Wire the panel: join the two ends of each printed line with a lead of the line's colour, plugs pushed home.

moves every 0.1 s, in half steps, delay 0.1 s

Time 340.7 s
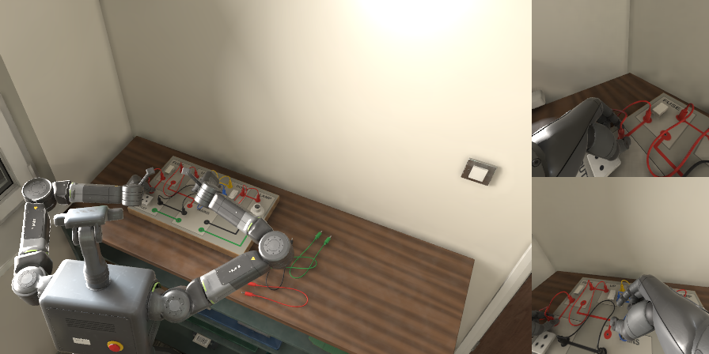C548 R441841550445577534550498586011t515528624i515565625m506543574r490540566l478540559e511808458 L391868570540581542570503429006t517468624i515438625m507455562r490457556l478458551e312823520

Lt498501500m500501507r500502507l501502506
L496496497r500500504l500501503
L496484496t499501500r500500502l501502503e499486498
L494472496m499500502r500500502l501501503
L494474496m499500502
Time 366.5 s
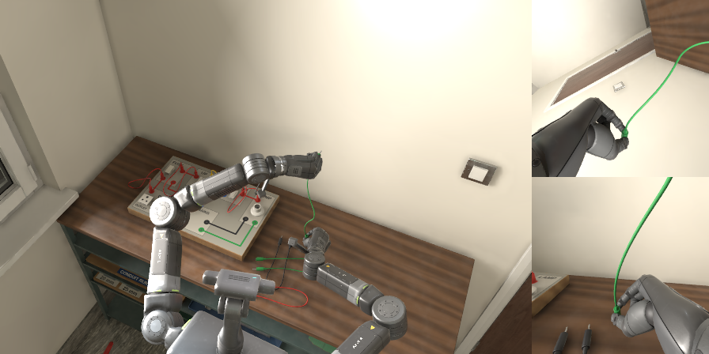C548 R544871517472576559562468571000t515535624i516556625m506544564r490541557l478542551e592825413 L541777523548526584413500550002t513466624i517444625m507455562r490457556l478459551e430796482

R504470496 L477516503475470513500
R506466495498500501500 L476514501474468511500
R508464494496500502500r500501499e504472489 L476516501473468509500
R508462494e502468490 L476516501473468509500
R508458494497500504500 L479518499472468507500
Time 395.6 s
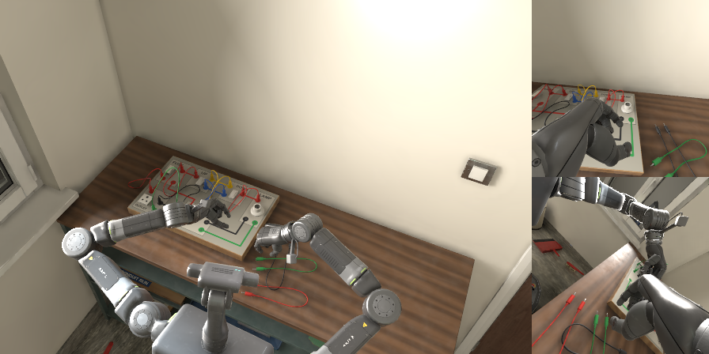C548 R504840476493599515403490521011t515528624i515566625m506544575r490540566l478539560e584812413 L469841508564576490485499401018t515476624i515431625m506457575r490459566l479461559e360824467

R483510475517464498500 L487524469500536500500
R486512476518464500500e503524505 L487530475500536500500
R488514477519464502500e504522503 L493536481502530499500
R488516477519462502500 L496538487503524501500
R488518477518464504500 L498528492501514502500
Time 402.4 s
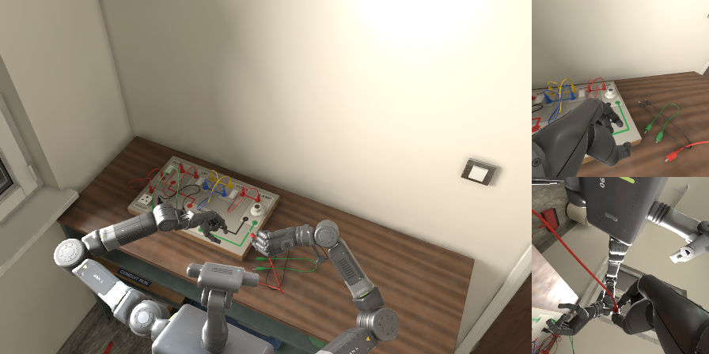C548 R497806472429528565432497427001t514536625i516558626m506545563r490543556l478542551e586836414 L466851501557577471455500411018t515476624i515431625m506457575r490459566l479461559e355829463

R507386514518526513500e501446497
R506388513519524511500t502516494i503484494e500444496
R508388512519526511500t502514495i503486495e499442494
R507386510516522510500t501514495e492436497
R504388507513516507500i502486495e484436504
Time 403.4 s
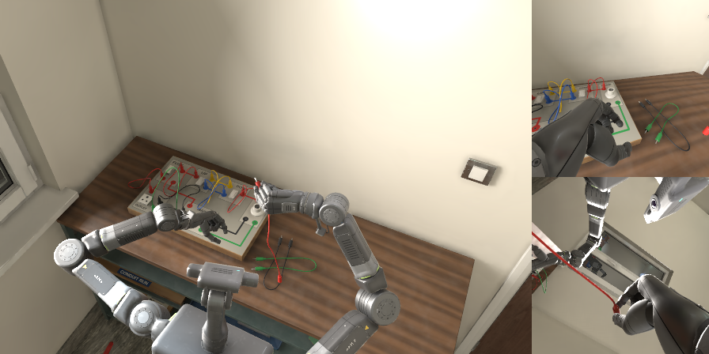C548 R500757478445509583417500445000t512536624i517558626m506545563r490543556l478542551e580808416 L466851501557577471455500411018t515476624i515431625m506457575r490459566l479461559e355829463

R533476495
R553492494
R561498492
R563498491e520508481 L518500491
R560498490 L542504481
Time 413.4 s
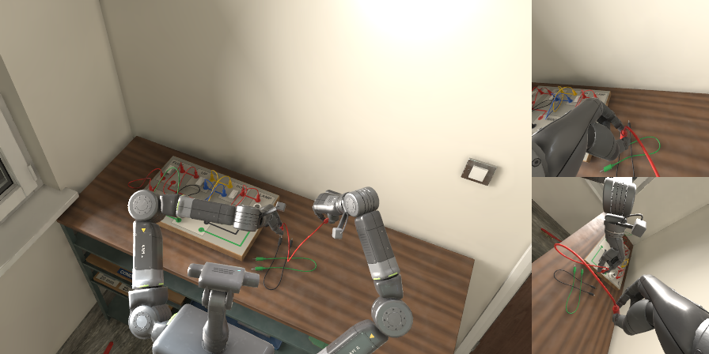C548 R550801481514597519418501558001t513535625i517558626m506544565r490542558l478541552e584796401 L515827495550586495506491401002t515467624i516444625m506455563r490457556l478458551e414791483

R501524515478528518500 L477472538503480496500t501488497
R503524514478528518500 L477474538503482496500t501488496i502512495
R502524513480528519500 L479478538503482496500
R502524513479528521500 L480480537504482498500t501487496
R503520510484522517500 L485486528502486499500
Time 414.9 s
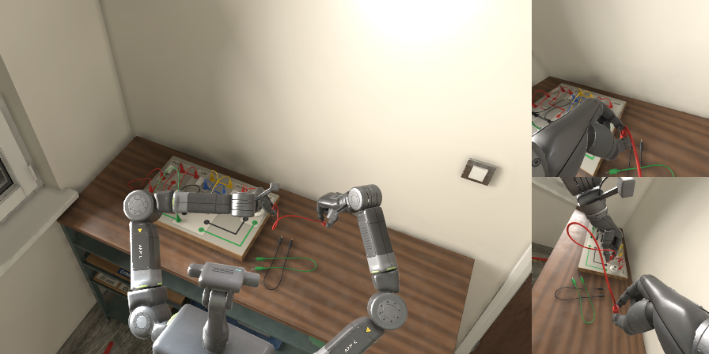C548 R550808485496600495438501579001t513535625i517558626m506544565r490542558l478541552e583799405 L509821507552585507524492403002t515467624i516444625m506455563r490457556l478458551e412790483

hold
B500502500
B501509503
B502520507
B502532511
B503544515
B504554518
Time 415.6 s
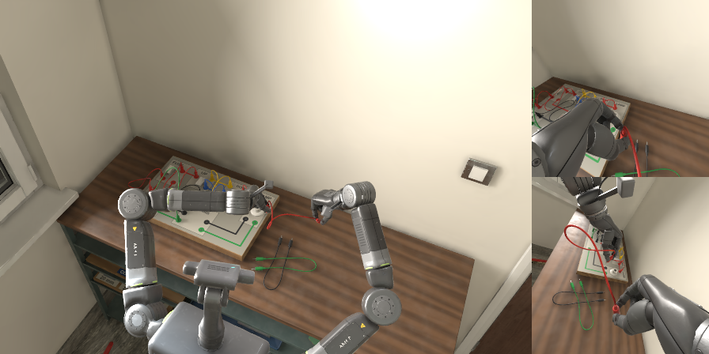C548 R541809491495600495437501577001t513535625i517558626m506544565r490542558l478541552e572799415 L499821512552585508527493404002t515467624i516444625m506455563r490457556l478458551e398790487

B504561520
B504565522
B504567523
B504566523
B504563522
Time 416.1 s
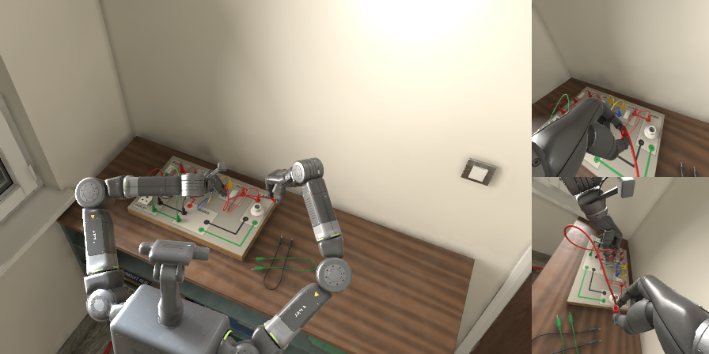C548 R503808512496600495431501572001t513535625i517558626m506544565r490542558l478541552e540799438 L460821531552585512534492406002t515467624i516444625m506455563r490457556l478458551e361790497

R503498496 B504559520
B504552517
B503543514
B502532511
B501520507
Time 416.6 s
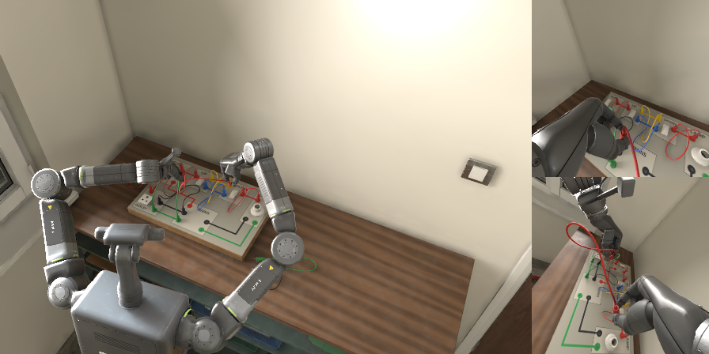C548 R470808528497600494426502568001t513535625i517558626m506544565r490542558l478541552e515799455 L425821543551585515539492408002t515467624i516444625m506455563r490457556l478458551e333790504

hold
hold
hold
hold
hold
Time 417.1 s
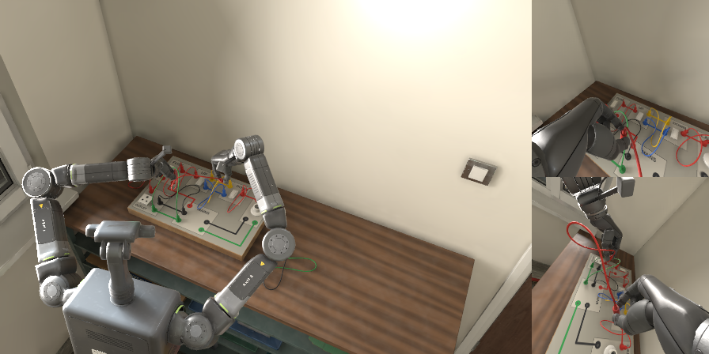C548 R468808529496600494426501567001t513535625i517558626m506544565r490542558l478541552e512799456 L423821544550585515540493409002t515467624i516444625m506455563r490457556l478458551e330790504

hold
hold
hold
R498500501498502501500 L499498503500498500500
R482506522493510508500 L489506528502488499500
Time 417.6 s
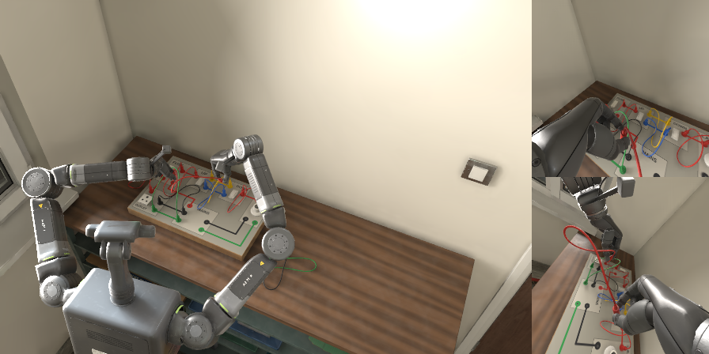C548 R467808530497600494426501567001t513535625i517558626m506544565r490542558l478541552e512799457 L422821544551585515540492409002t515467624i516444625m506455563r490457556l478458551e330790504

R463514546486520516500 L478516558505476497500
R449522564481528521500 L470528582508468498500
R447526564479530521500 L467534590508466498500
R450530561480530523500 L468542588508464498500e522520518
R454536556483530524500 L471548581508464498500e527520518
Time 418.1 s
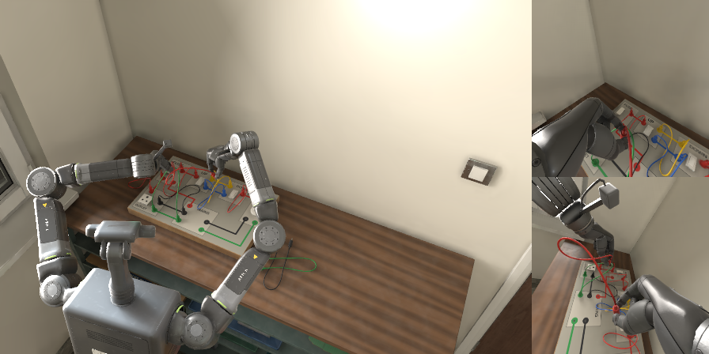C548 R457813541481597483439502579001t513535625i517558626m506544565r490542558l478541552e503802467 L417826561547583529558495419002t515467624i516444625m506455563r490457556l478458551e333794507

R459544552486530525500 L476558572509464500500e532522520
R462552548487530527500 L478568567509464500500e536528522
R466560544488530529500 L481578556509464500500
R471568537488530529500 L485584546509466500500
R479574529489530528500t501509497i501491497e523550502 L492582529507472501500
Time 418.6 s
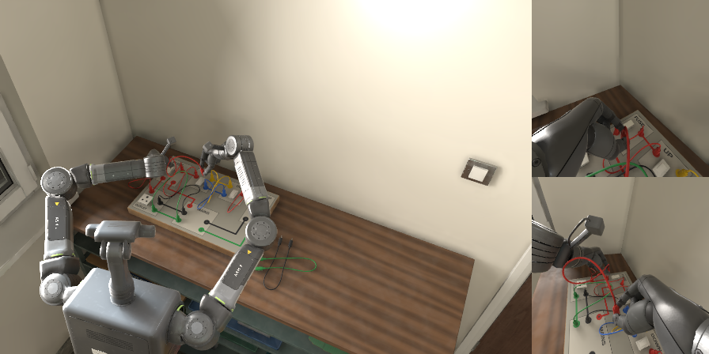C548 R447825554456587479460501591001t513535625i517558626m506544565r490542558l478541552e500811472 L411842579536581547579500439002t515467624i516444625m506455563r490457556l478458551e342801512

R485578519491528527500t500508498i500492498 L495578516505478502500
R491576509496518518500 L496568506503486501500
R495566503t501508498i501492497 L497558504
R496542502 L496536502
L497514499
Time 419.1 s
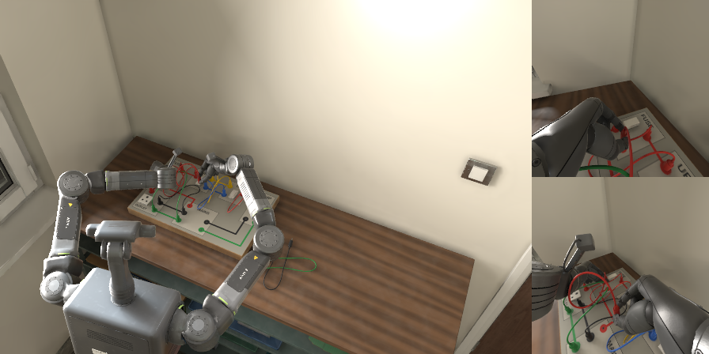C548 R444842558441579483474501597001t512535625i516558626m506544565r490542558l478541552e506822471 L410859583529579553587502450002t515467624i516444625m506455563r490457556l478458551e346809516

hold
hold
hold
hold
hold
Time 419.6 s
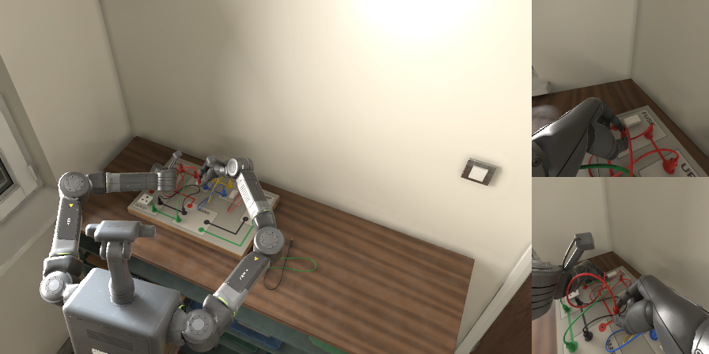C548 R443843558441579483474501597001t512535625i516558626m506544565r490542558l478541552e506822471 L410860583529579553587502450002t515467624i516444625m506455563r490457556l478458551e346809516

hold
hold
L501506497502500499500t501483494i502515494e507500501
L501516497504500498500t502474489i504524489m500500501
L501520497504500498500t503473488i505525488
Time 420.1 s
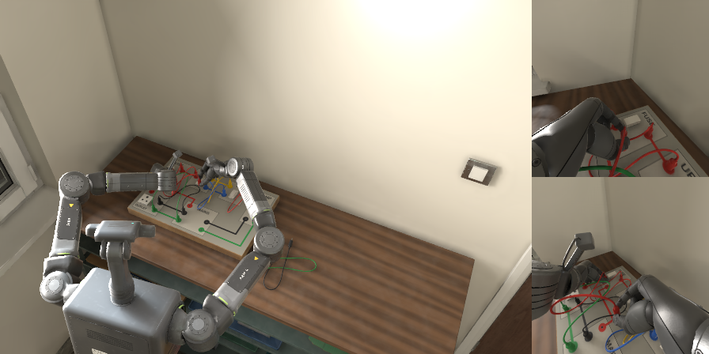C548 R443843558441579483474501596001t512535625i516558626m506544565r490542558l478541552e506822471 L410861583530579554587502450002t515466624i516444625m506455563r490457556l478458551e346809516

L499516498t503472488i505526488
L499508498i505527487
hold
L499498498
hold
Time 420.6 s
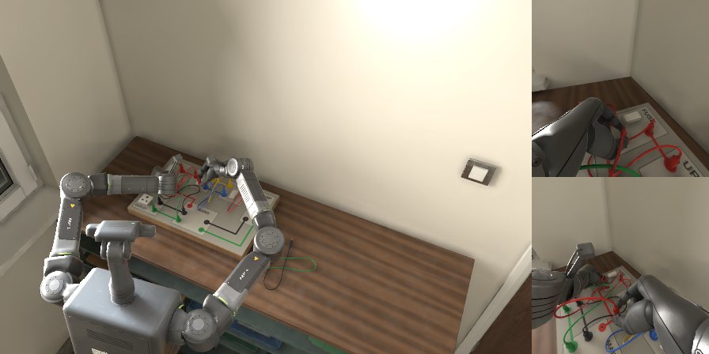C548 R443843558441579483474501596001t512535625i516558626m506544565r490542558l478541552e506822471 L410864583530578555587502450001t514465624i516444626m506455563r490457556l478458551e346810516

hold
L499500498
L499504498
L499508498t505473489m500500499
Rt503509498i501493498 L499508498
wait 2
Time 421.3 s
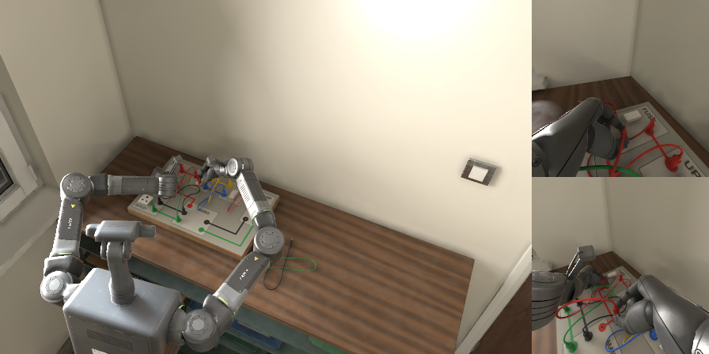C548 R443843558441579483474501596001t512535625i516558626m506544565r490542558l478541552e506822471 L410866583530578555587502450001t515465624i516444626m506455563r490457556l478458551e346811517

hold
L500494500
L499484498
L499470498
L499460498
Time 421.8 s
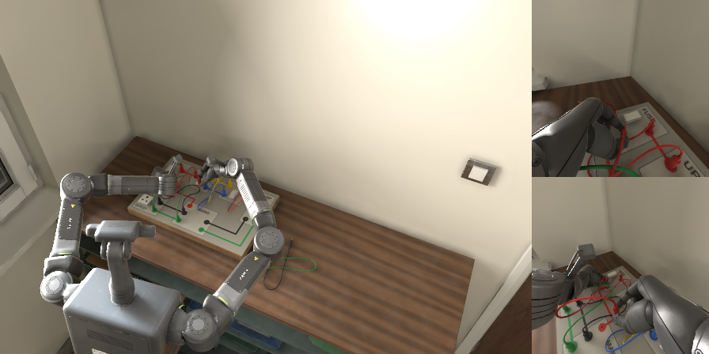C548 R443843558441579483474501596001t513535625i516558626m506544565r490542558l478541552e506822471 L410864583530578555587502450001t515465624i516444626m506455563r490457556l478458551e346810516

L496454500
L492456502e496478493
L488464504t503473489i506529486
L487476504
L488486504
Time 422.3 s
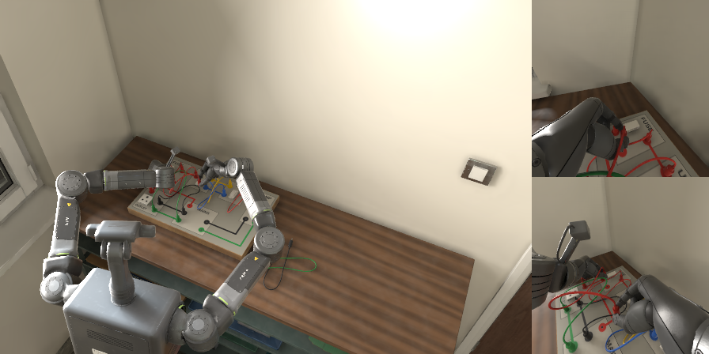C548 R443843558441579483474501596001t513535625i516558626m506544565r490542558l478541552e506822471 L408855584530578555587502450001t514466624i516444626m506455562r490457556l478458551e344806515

hold
hold
hold
L501506497501500497500
L501516497500500496500
L501524497500500496500
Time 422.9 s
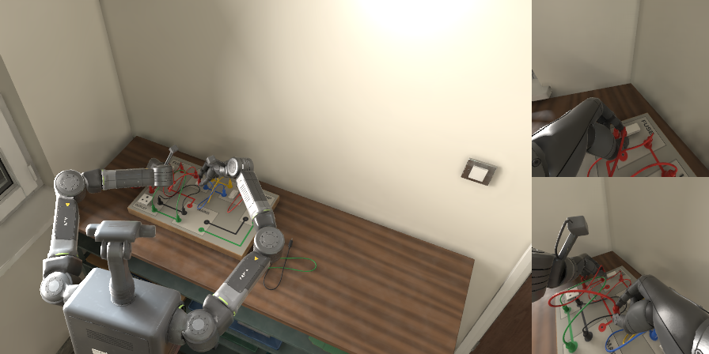C548 R443843558441579483474501596001t513535625i516558626m506544565r490542558l478541552e506822471 L407855584531578555587501450001t514466624i516445626m506455562r490457556l478458551e343807515

L501524497
L504520496
L508518494
L512516492
L510514493
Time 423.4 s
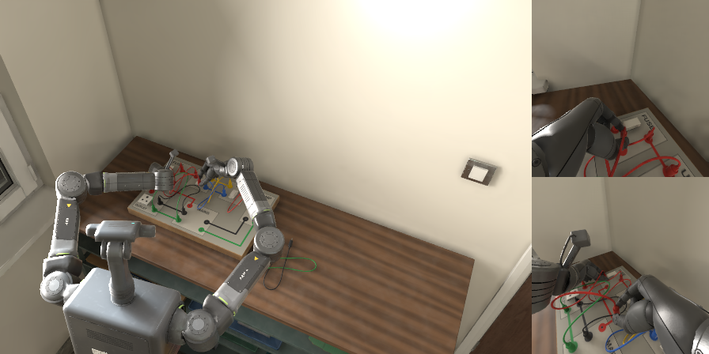C548 R443843558441579483474501596001t513535625i516558626m506544565r490542558l478541552e506822471 L409861584532577555587500450001t514466624i516445626m506455562r490457556l478458551e344810516

L506512495
L503510496
Rt501508497
hold
hold
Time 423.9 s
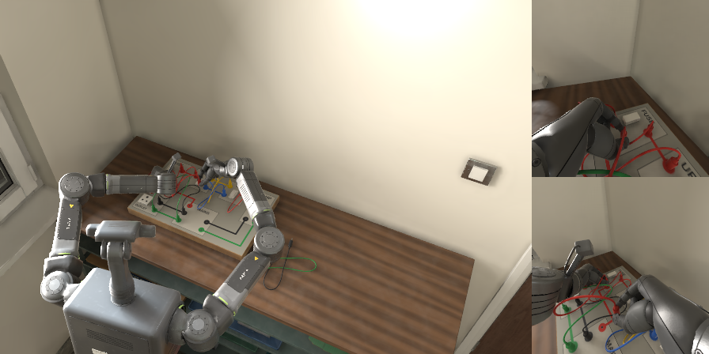C548 R443843558441579483474501596001t512535625i516558626m506544565r490542558l478541552e506822471 L410864583532577555587500450001t514466624i516445626m506455562r490457556l478458551e345811516

hold
L500498496
L497500495
L497502495
L498504496
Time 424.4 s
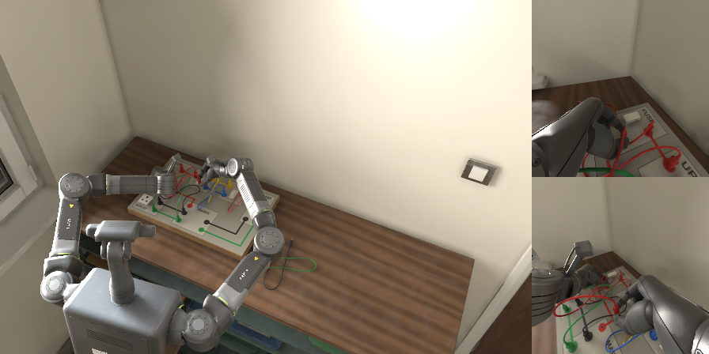C548 R443843558441579483474501596001t512535624i516558626m506544565r490542558l478541552e506822471 L410864583532577555587500450001t514466624i516445626m506455562r490457556l478458551e345811516

L501506497e504500500
L501506497e504500500
L499502498e507500501
hold
L499500498
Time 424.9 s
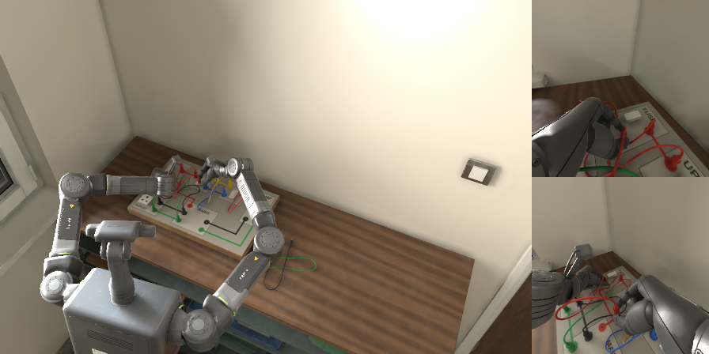C548 R443843558441579483474501596001t512535624i516558626m506544565r490542558l478541552e506822471 L410866583532577555587500450001t514466624i516445626m506455562r490457556l478458551e345811516

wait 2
L501512497500490500500
L503524496500484500500
L501528497500500500500
L499522498498518501500
L498522496497510499500
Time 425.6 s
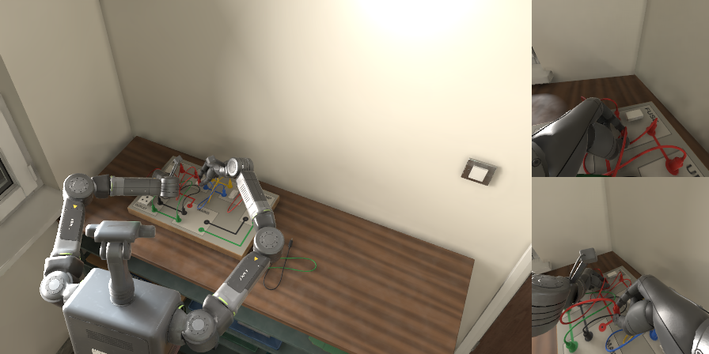C548 R444843558441579483474501596001t512535624i516558626m506544565r490542558l478541552e506822471 L410868583530577557588500453001t515466624i516445626m506455562r490457556l478458551e346813517

R497498499 L502518495497492499500
L502516495498496501500
L501518497498514501500e487504500
L500518496498518501500e479498497
L500516496e491504500
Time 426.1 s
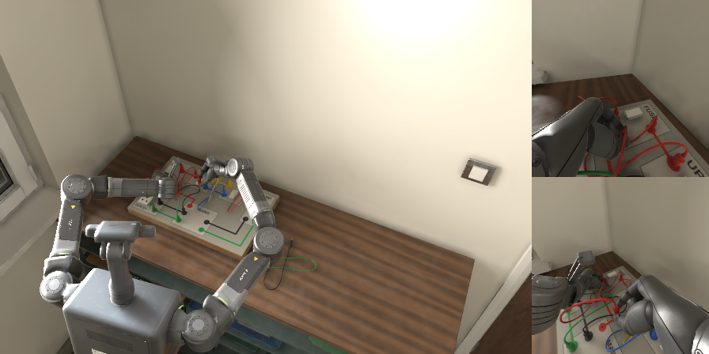C548 R443843558441579483474501596001t512535624i516558626m506544565r490542558l478541552e506822471 L410869583534576555585500448001t516466624i516445626m506455562r490457556l478458551e344813517

L502516495496504502500e501506502
hold
hold
hold
hold
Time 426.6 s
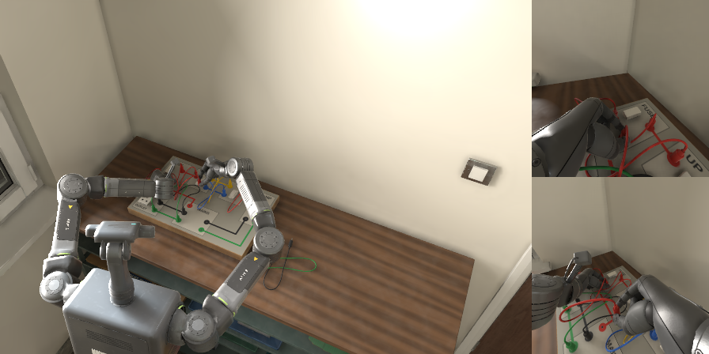C548 R443843558441579483474501596001t512535624i516558626m506544565r490542558l478541552e506822471 L409869583535577554584500446001t517466624i516444626m506455562r490457556l478458551e344813517

hold
L501506497498500501500t501476490i505526488
L501498497500500500500t501477491i505524489l499500500
L501498497t500483494i503517493m500500502r500501502l500501501
Lt500495498i501504497m500501507r500503504l501502506
Lt499503500i499494499m500500507r500502508l501502505
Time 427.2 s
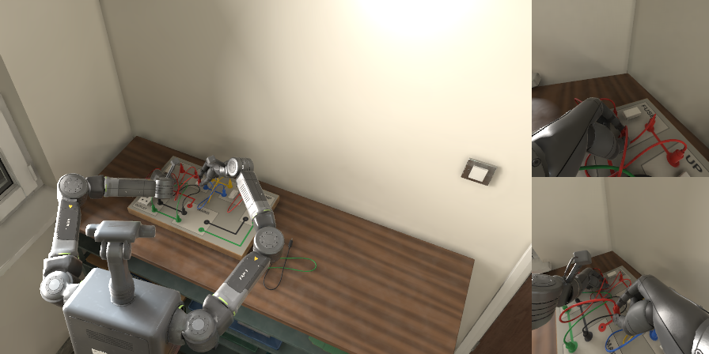C548 R443843558441579483474501596001t512535624i516558626m506544565r490542558l478541552e506822471 L410868583535577554584500446001t516466624i516443626m506456565r490458558l478459553e343812517

Lt499504500i499493499m500501509r500501505l501502506
L498498496i499493500l500501504
R496500496 L498494496t499505501i499495501r500500502
R473510487501500502500 L493482490t499506501i500497501r500500502
R450526476499500503500 L490470485r500500502
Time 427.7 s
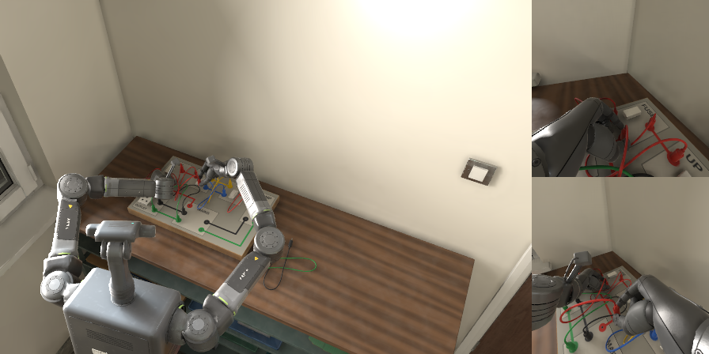C548 R442844558441579483474501597001t512535624i516558626m506544565r490542558l478541552e506822471 L409868582535577554584500446011t515472625i515435626m506457574r490459564l478461559e343812516

R441550471e505514497 L487454478t499504500r500500502
R450566476499502503500 L486442476t500501500
R468574485 L490432476t500498500e482466487
R484568490 L497428477e487462484
R496544496 L501430466e492462484
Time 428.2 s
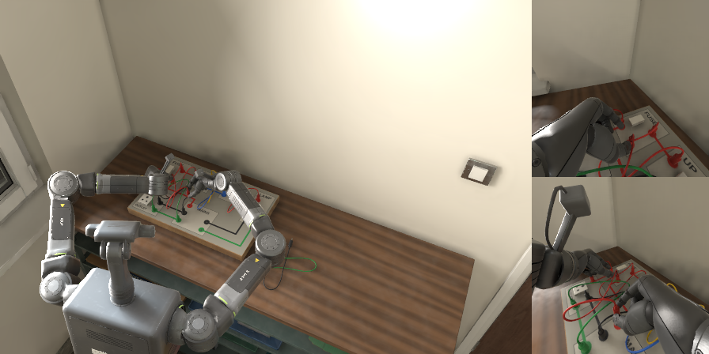C548 R432858554439578483475501597001t512535624i516558626m506544565r490542558l478541552e508827470 L407855577535576554584500446012t515473625i515435626m506457574r490459566l478461559e338805514

L501440453e490468485
Rt504508498i501492497 L499450445e488472486
L499462445e492478488
L501480462e496486493
hold
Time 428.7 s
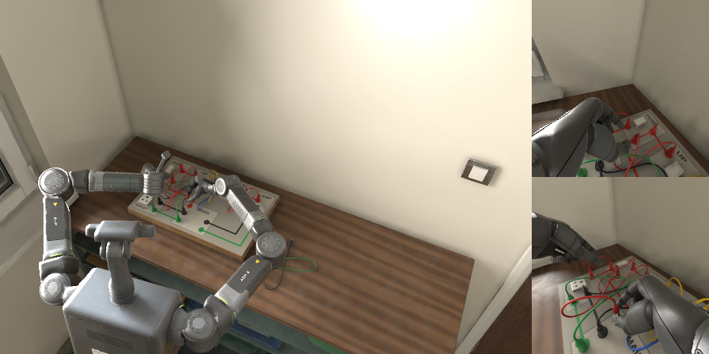C548 R432861553439578483475501597001t514535624i516558625m506544565r490542558l478541552e508829471 L407844566535576554584500446012t515472625i515435626m506457574r490459566l478461559e336799510

L501500497
hold
hold
hold
hold
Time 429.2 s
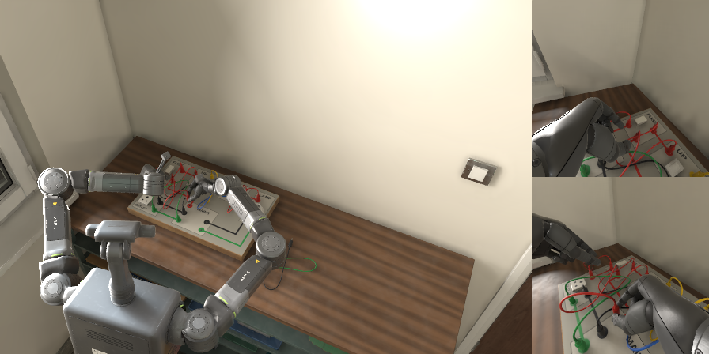C548 R432861553439578483475501597001t514535624i516558625m506544565r490542558l478541552e508829471 L407844566535577554584500446012t515472625i515435626m506457574r490459566l478461559e336798510

L501496497
R501498497
hold
L501498497
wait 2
R499504498503500501500t502512496i502488496
R501512497506500499500t502515495i502486495m500501499r499500499
R501516497l500501499
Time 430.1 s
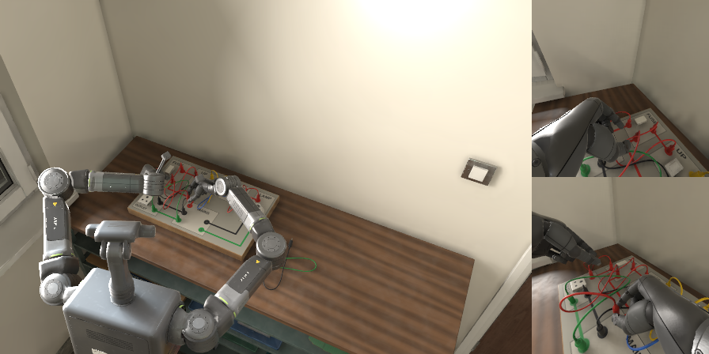C548 R432862553439578485475499597001t514535624i517558625m506544565r490542558l478541552e508829470 L407844566535577554584500446012t515472625i515435626m506457574r490459566l478461559e336798510

R501512497m500501498
R498508496r500501499
hold
hold
hold
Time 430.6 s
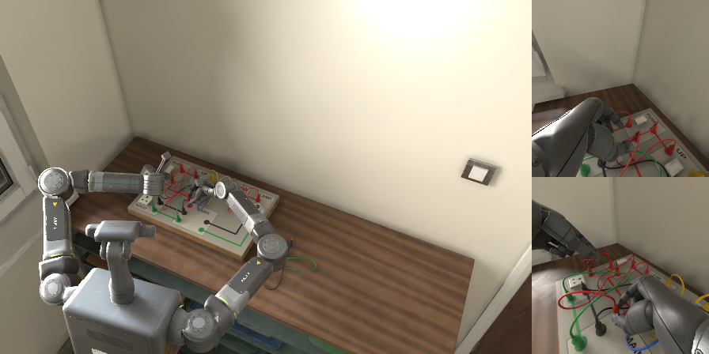C548 R432864553439578485475498597001t514535624i516557625m506545563r490543556l478542551e509830470 L407844566535577554584500446012t515472625i515435626m506457574r490459566l478461559e336798510

R500498500
hold
R502502499
R501504497
R501508497
R499506498
